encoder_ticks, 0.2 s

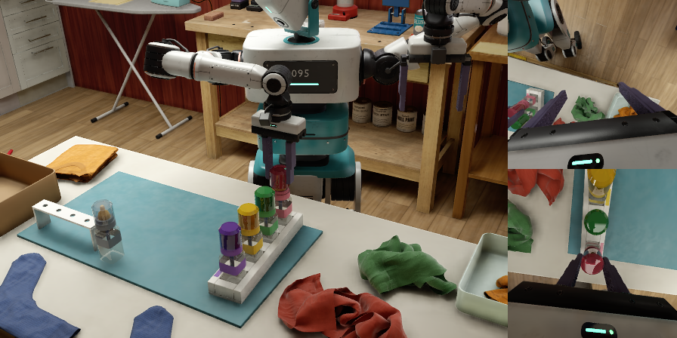R joints 113 21 -100 105 -69 83 105, 391 -43 178, 0 -1 -100, -41 -91 1, 49. L joints 6 120 27 118 -47 101 -141, 288 333 331, 0 0 -100, 0 100 0, 128. Torso joints 328. Base. Camera 1699 81 916, -87 -13 -48, -12 99 -5
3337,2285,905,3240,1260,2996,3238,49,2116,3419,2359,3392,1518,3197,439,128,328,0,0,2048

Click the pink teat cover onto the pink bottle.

3326,2286,897,3246,1246,2984,3242,41,2116,3419,2359,3392,1517,3197,438,128,328,0,0,2048
